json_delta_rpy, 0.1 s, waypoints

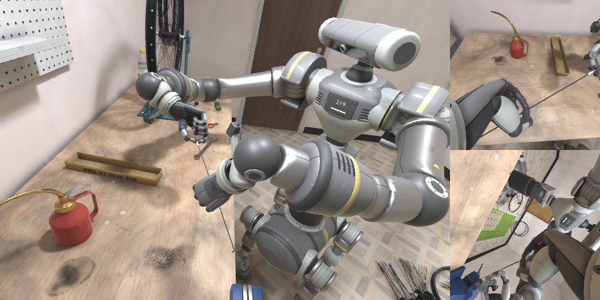R 600 -169 1098, 34 88 -34, -94 28 -21, 0, tips 15 32 91, 16 45 92, 6 37 57, -9 35 51, -18 34 46. L 645 -54 1045, -59 -32 -74, -79 42 45, 0, tips 15 -33 90, 17 -43 92, 5 -37 57, -8 -34 51, -18 -34 47. Camera 938 215 1413, -64 -55 -54, -71 69 13

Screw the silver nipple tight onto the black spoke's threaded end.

{"right": {"position": {"x": 1.2, "y": 0.3, "z": -0.2}, "rotation": {"roll": 13.4, "pitch": 45.4, "yaw": -12.3}, "thumb": {"thumb_x": 0.5, "thumb_y": 3.1, "thumb_z": -1.4}, "index": {"index_x": 0.7, "index_y": -2.5, "index_z": -1.4}, "middle": {"middle_x": 0.0, "middle_y": 0.0, "middle_z": -0.1}, "ring": {"ring_x": -0.1, "ring_y": -0.8, "ring_z": 0.7}, "little": {"little_x": 0.3, "little_y": 0.1, "little_z": 0.1}}, "left": {"position": {"x": -0.1, "y": -0.8, "z": 0.5}, "rotation": {"roll": 0.1, "pitch": -0.4, "yaw": 0.0}, "thumb": {"thumb_x": 0.6, "thumb_y": -2.8, "thumb_z": -1.2}, "index": {"index_x": 0.2, "index_y": 3.0, "index_z": -2.0}, "ring": {"ring_x": -0.1, "ring_y": -0.2, "ring_z": 0.2}, "little": {"little_x": 0.2, "little_y": 0.0, "little_z": 0.0}}}
